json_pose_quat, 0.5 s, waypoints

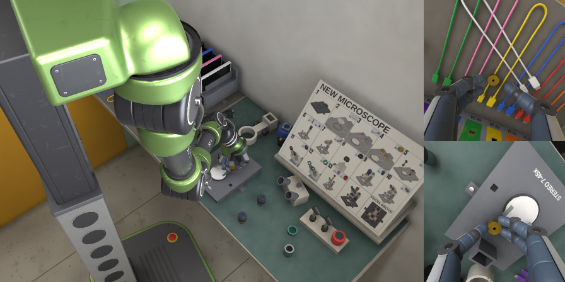R 394 48 769, 0 0 -100, -87 50 0, 17, tips 0 -19 146, 12 15 146, -12 17 147. L 254 641 771, 0 0 -100, -60 80 0, 33, tips 0 26 146, 12 -24 146, -12 -25 147. Base. Camera -59 -692 1991, 28 56 -78, 89 -45 0
{"right": {"position": [0.394, 0.048, 0.769], "rotation": [0.001, -0.500, 0.866, 0.000], "gripper": 0.017, "thumb": [0.000, -0.019, 0.146], "index": [0.012, 0.015, 0.146], "middle": [-0.012, 0.017, 0.147]}, "left": {"position": [0.254, 0.641, 0.771], "rotation": [0.000, 0.316, -0.949, 0.002], "gripper": 0.033, "thumb": [0.000, 0.026, 0.146], "index": [0.012, -0.024, 0.146], "middle": [-0.012, -0.025, 0.147]}, "base": [0.000, 0.000, 0.000]}

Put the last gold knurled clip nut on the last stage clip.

{"right": {"position": [0.393, 0.047, 0.768], "rotation": [0.000, 0.027, 1.000, 0.002], "gripper": 0.000, "thumb": [0.000, -0.006, 0.140], "index": [0.012, 0.008, 0.143], "middle": [-0.012, 0.007, 0.143]}, "left": {"position": [0.254, 0.641, 0.770]}, "base": [0.000, 0.000, -0.001]}
